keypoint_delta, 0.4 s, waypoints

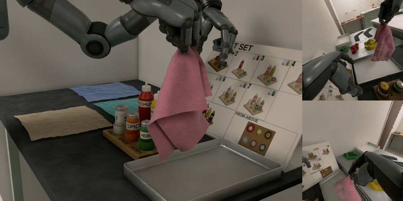R 65 84 652, 25 84 49, 90 -1 -44, 0, tips 13 44 121, 24 52 122, 6 45 63, -14 43 56. L 155 144 900, -24 95 -19, -65 -1 76, 51, tips 17 -1 124, 28 -93 125, 6 -44 75, -13 -41 67. Base. Camera 390, 0 28 96, 100 -1 0

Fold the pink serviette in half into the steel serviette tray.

R486500479482501504492502505t507517492i499483491m500500500r500500500 L531519463478485473460484483t500493500i500506500m500500500r500500500 B500500500
